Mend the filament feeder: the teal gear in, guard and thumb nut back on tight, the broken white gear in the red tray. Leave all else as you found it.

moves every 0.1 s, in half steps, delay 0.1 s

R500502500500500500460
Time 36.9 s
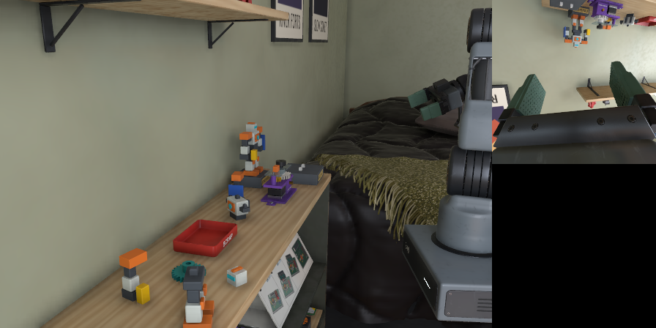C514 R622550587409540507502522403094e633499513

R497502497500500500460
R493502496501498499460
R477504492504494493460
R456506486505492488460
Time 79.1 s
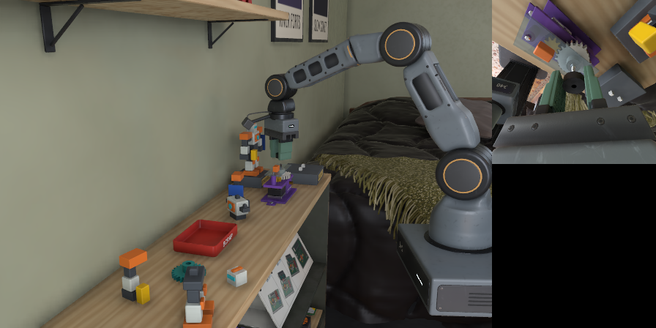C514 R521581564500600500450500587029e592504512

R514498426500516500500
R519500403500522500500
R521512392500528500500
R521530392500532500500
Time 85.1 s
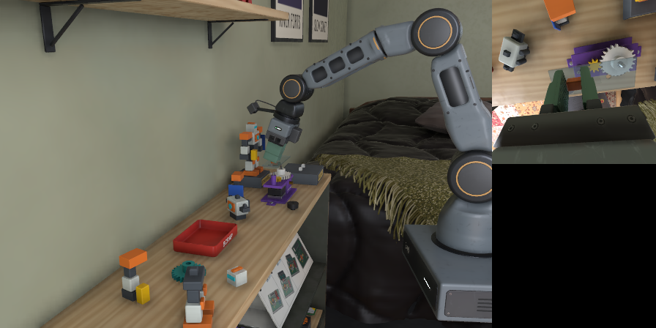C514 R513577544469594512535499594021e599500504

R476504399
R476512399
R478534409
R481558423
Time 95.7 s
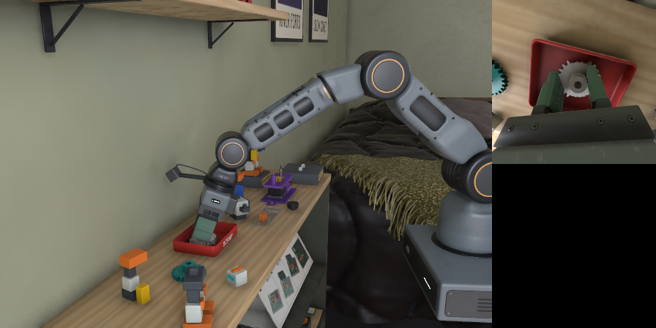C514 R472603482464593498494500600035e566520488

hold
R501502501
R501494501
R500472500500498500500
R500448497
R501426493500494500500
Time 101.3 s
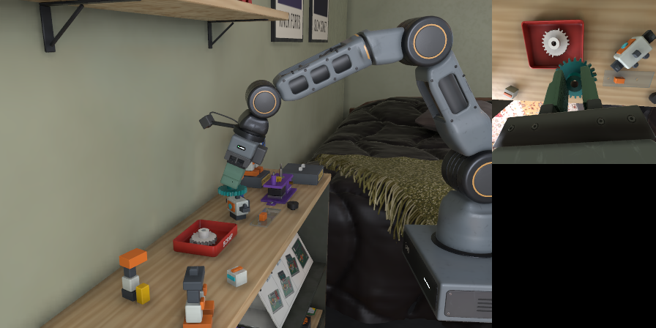C514 R489577494464593507520501598021e587504491

R545502604501522499500
R544504603501522499500
R545502601500520500500
R547502603500520500500
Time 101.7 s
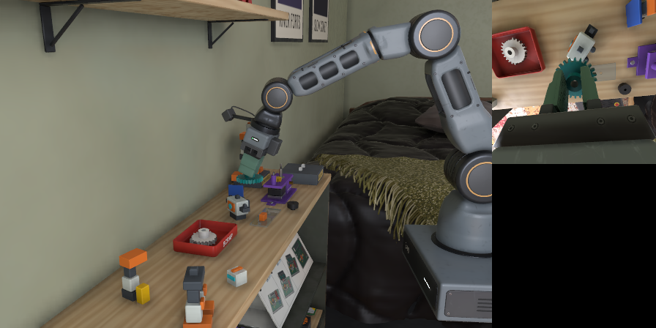C514 R499577517466593512536501593021e594501497

R547502603501522499500
R544502603501522499500
R545504601500522500500
R545504601500522500500
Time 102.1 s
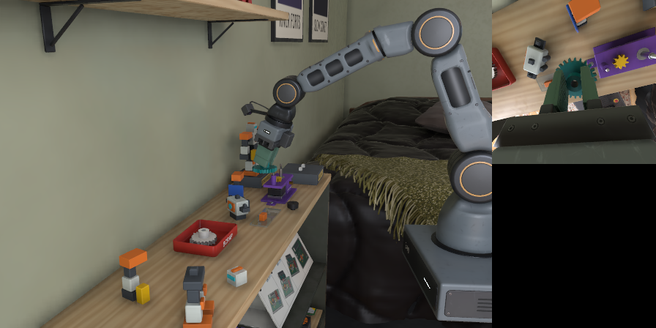C514 R509577539468593517550501587021e598500501

R544502597501522499500
R537504583501518499500
R528506564501514501500
R517506540501510501500
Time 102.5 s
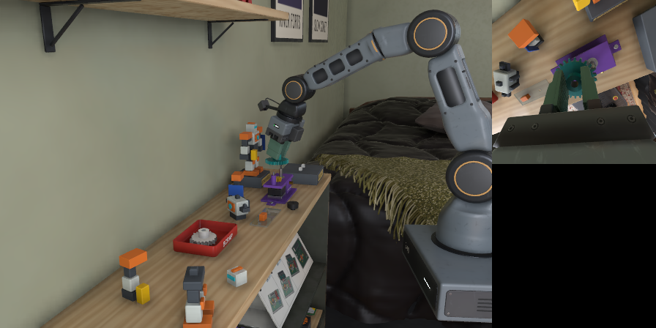C514 R518578559471593521562501578021e599500507

R508504518
R503504506
hold
hold
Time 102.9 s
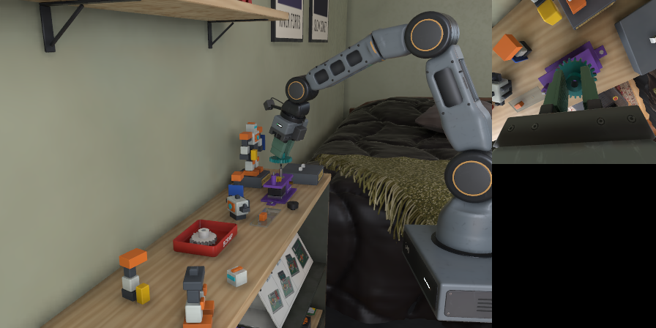C514 R520578565472593523566501575021e599501508

hold
R500504497
R501508496501500499500
R501512496
R500518497
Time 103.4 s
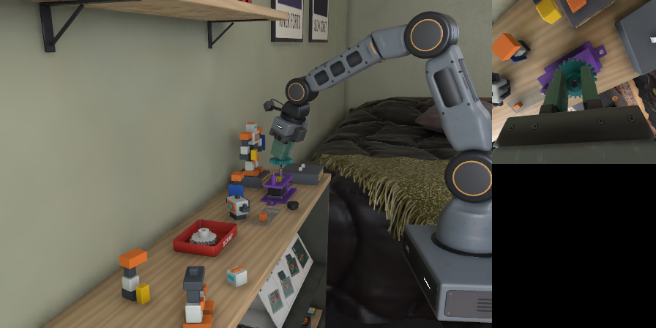C514 R520579565473593524566500576021e599501508

R500524497
R499528499
R500530500
R501532499
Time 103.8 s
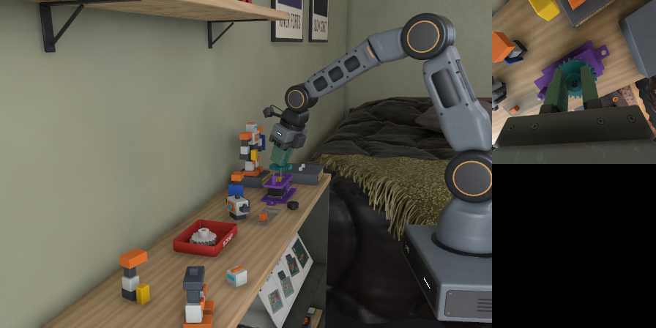C514 R520584565472593524566500575021e597502509

R503538500
R501546499
R504550498
R504552498
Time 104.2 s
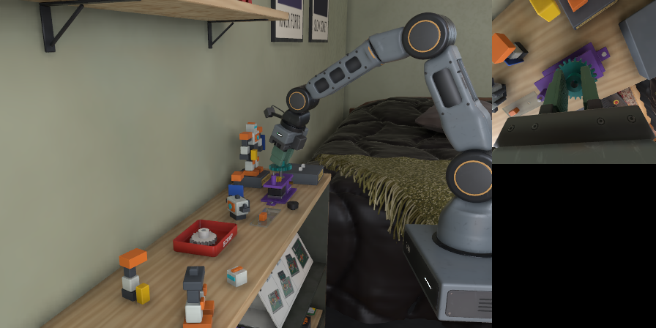C514 R520584565470592526566500575022e597502509

hold
hold
R504544498
R504536498
R504520498
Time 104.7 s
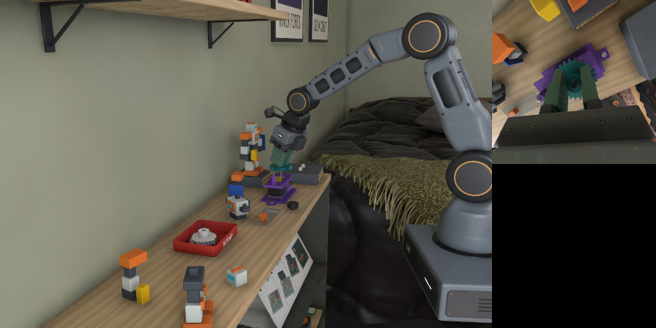C514 R520584565470592526565500576021e597502509

R504504498
R504484498
R501468499
R501470499
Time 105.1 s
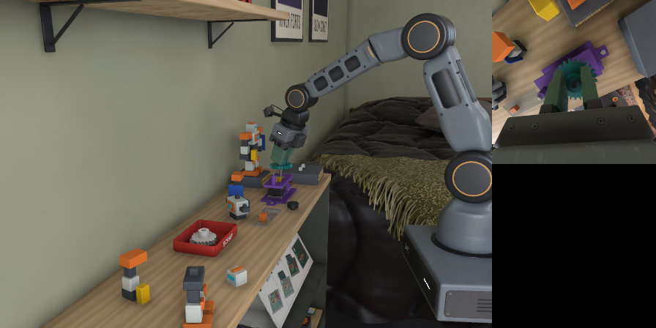C514 R520582565473593524566500575021e598502509

R501482499
R500492500
hold
hold
